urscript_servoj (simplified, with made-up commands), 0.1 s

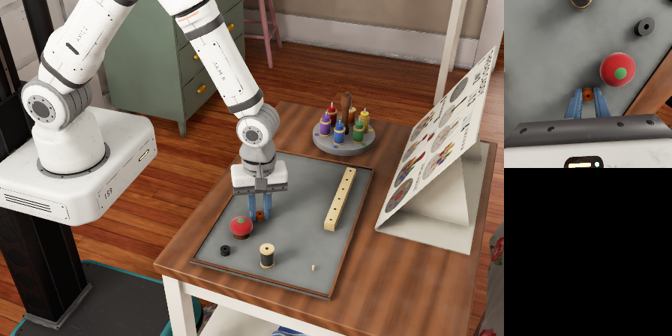R joints -3 33 120 0 27 65, 507 27 801, -1 -1 -100, -88 -48 1, 19. Torso joints 451. Base. Camera 842 -811 1595, -31 74 -60, 93 36 -3
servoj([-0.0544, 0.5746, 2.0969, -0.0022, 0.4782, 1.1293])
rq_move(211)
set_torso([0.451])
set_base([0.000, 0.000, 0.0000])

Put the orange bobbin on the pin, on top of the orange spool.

servoj([-0.0671, 0.5350, 2.0906, -0.0019, 0.5238, 1.1415])
rq_move(224)
set_base([0.000, 0.000, 0.0001])
